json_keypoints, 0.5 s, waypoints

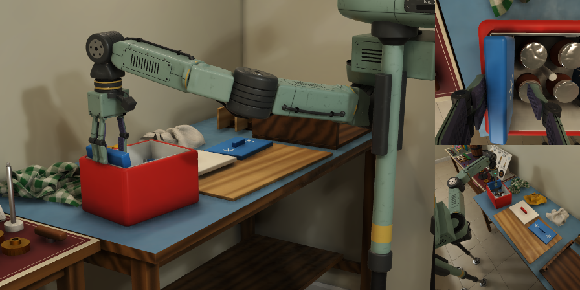R 633 467 155, 1 0 -100, 2 -100 0, 54. Base. Camera -694 1450 596, 68 -69 -25, -71 -70 -2
{"arm": {"points": [631.6, 466.7, 275.5, 631.9, 503.5, 155.5, 633.2, 429.7, 155.5]}, "base": [0.0, 0.0, 0.000]}

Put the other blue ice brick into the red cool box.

{"arm": {"points": [631.4, 479.0, 275.7, 631.7, 516.8, 155.6, 633.0, 440.9, 155.7]}, "base": [-0.2, -0.1, 0.000]}
